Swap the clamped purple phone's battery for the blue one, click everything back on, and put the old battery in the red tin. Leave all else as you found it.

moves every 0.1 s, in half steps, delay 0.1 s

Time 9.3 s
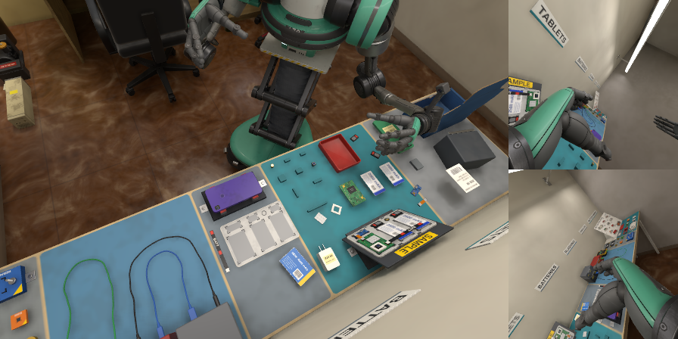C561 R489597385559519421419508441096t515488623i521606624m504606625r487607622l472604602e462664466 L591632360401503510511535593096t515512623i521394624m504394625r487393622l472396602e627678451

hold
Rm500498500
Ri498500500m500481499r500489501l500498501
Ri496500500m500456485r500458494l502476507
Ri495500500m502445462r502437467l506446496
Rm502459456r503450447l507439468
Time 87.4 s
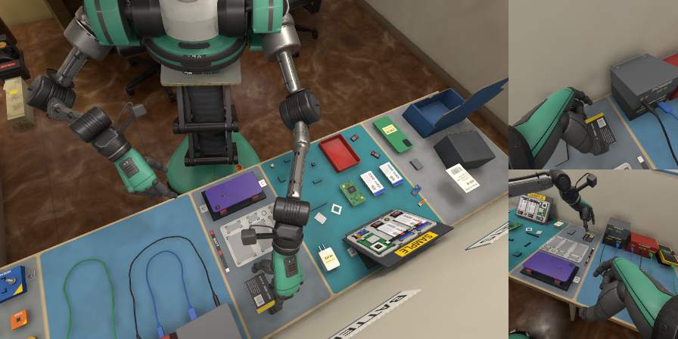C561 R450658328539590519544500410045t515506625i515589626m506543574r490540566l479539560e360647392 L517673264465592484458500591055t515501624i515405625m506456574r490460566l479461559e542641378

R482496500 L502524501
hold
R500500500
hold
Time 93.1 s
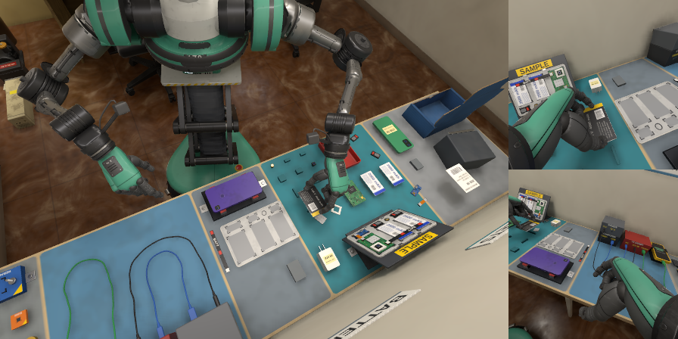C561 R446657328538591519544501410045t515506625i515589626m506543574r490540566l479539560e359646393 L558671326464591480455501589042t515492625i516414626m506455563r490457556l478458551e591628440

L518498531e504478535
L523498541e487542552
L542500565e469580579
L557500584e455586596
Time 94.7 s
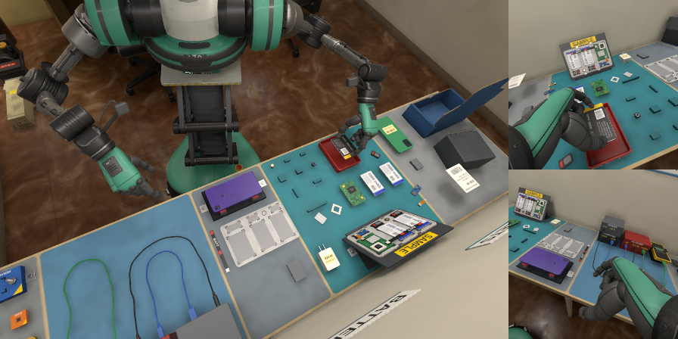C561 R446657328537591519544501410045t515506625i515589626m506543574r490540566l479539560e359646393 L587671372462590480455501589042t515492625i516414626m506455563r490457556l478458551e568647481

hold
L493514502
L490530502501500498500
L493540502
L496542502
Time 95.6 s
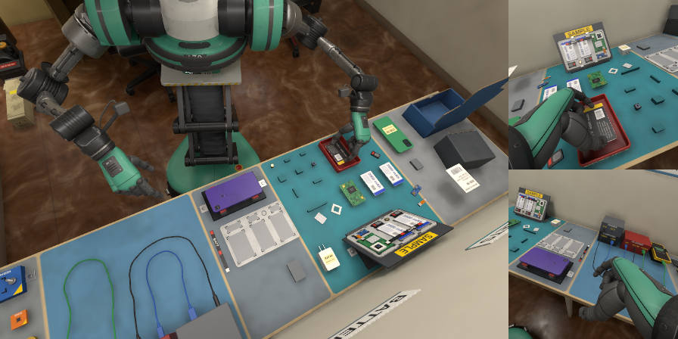C561 R446657328537591519544501410045t515506625i515589626m506543574r490540566l479539560e359646393 L586682372463591481455501589042t515492625i516414626m506455563r490457556l478458551e565650482

L502506501
hold
hold
L500500500t500474497i501525497l500501501
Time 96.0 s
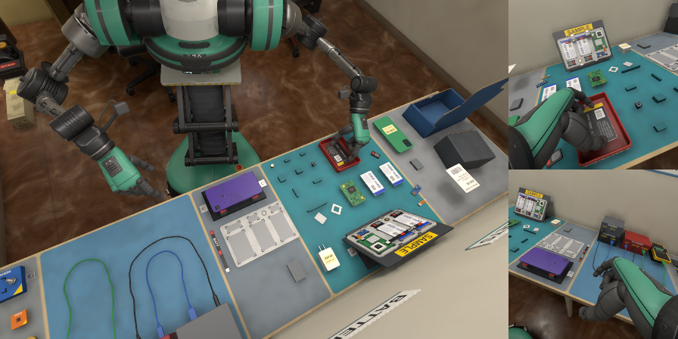C561 R446657328537591519544501410045t515506625i515589626m506543574r490540566l479539560e359646393 L586682372462591481455500589042t517492625i516415626m506455563r490457556l478458551e565650482

L498498499t499486499i500513499m500501505r500500503l501502502
Lt498500500i499499500m500499507r500502505l501501505
L500496500t498505500i499494500m500501510r500503508l500502505
L499494502t499506500i500493500r500502506l500501503
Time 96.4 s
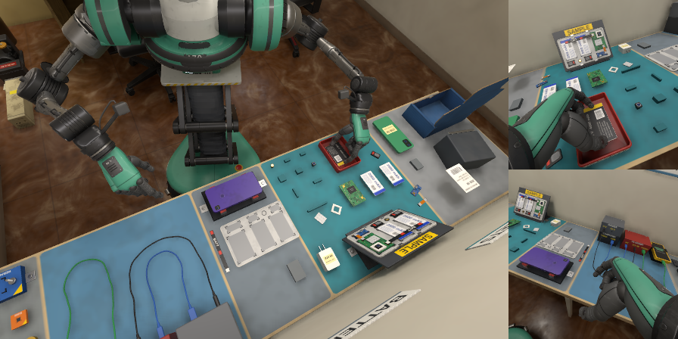C561 R446657328537591519544501410045t515506625i515589626m506543574r490540566l479539560e359646393 L586682372463591481455500589043t516493625i515413626m506456570r490459561l479460555e565650482

L499492502t499507499r500501505l500500502
L500476500t500503500i500499500r500500502l501500502
L499458502t500501500
L495434509t500499500l500500502
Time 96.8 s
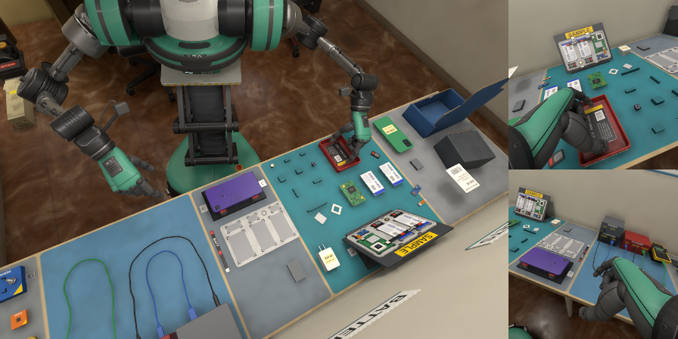C561 R446657328537591519544501410045t515506625i515589626m506543574r490540566l479539560e359646393 L586677372463591480455501589051t515499625i515408626m506457574r490460566l479460558e566649482

L490418521e506484508
L481420537l500500501e494486519
L475434547
L479454540
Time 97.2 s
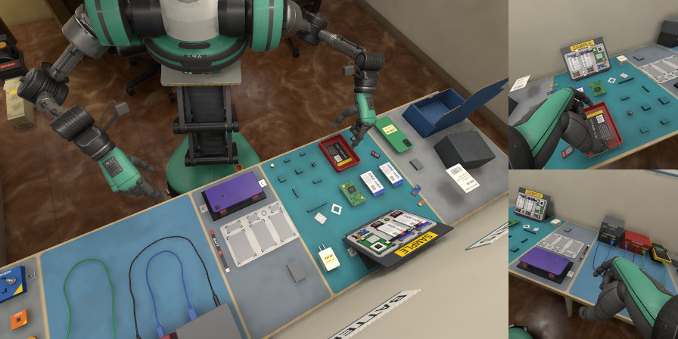C561 R446657328537591519544501410045t515506625i515589626m506543574r490540566l479539560e359646393 L583662379463591480454501589050t515498624i515408626m506457574r490460566l478460559e564647486

L486474525
L494490513
hold
hold
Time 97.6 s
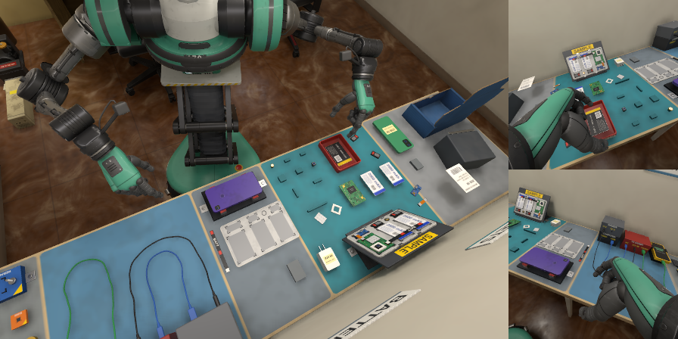C561 R446657328537591519544501410045t515506625i515589626m506543574r490540566l479539560e359646393 L581658383463591480455501589050t515498624i515408626m506457574r490460566l478460559e562647488

hold
hold
hold
hold
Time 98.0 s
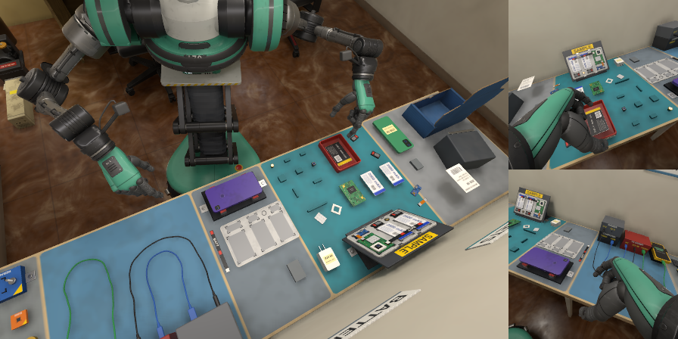C561 R446657328537591519544501410045t515506625i515589626m506543574r490540566l479539560e359646393 L581658383463591480455501589050t515498624i515408626m506457574r490460566l478460559e562647488

hold
hold
hold
hold
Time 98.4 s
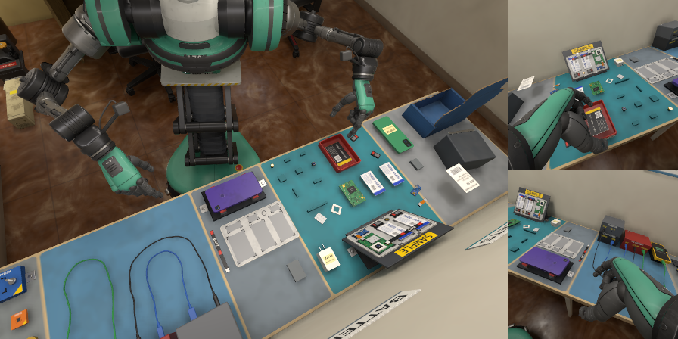C561 R446657328537591519544501410045t515506625i515589626m506543574r490540566l479539560e359646393 L581658382463591480455501589050t515498624i515408626m506457574r490460566l478460559e562647488

done
